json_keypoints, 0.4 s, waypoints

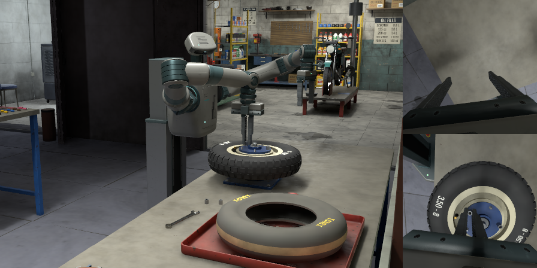R 439 -331 915, 0 0 -100, 100 0 0, 12. L 554 258 1015, 0 -1 -100, -24 -97 1, 114. Base. Camera 1076 -2226 1354, -40 89 -20, 91 41 0
{"right": {"points": [439.6, -331.0, 1035.3, 423.4, -330.9, 915.3, 455.6, -330.8, 915.3]}, "left": {"points": [553.9, 259.1, 1134.6, 537.2, 193.4, 1015.1, 570.0, 323.1, 1014.1]}, "base": [0.0, 0.0, 0.000]}

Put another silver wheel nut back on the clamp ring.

{"right": {"points": [440.8, -330.3, 1034.7, 417.0, -330.0, 914.8, 464.1, -330.3, 914.7]}, "left": {"points": [553.9, 259.4, 1134.6, 537.2, 193.7, 1015.1, 569.9, 323.4, 1014.1]}, "base": [0.0, 0.4, 0.000]}
